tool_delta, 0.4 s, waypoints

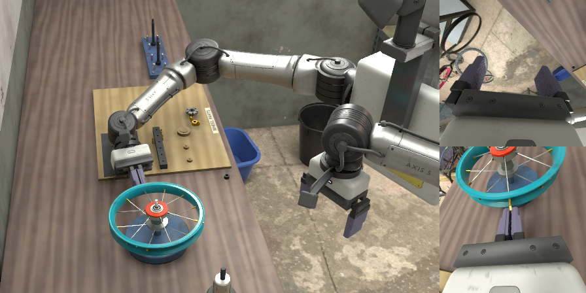R -154 919 1062, 35 39 -85, -92 0 -39, 2. L 230 690 748, 0 100 0, -64 0 77, 94. Base. Camera 1830, 3 60 80, 100 -5 0

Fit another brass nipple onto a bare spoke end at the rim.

R503500504500500500498 L500500500 B500500500
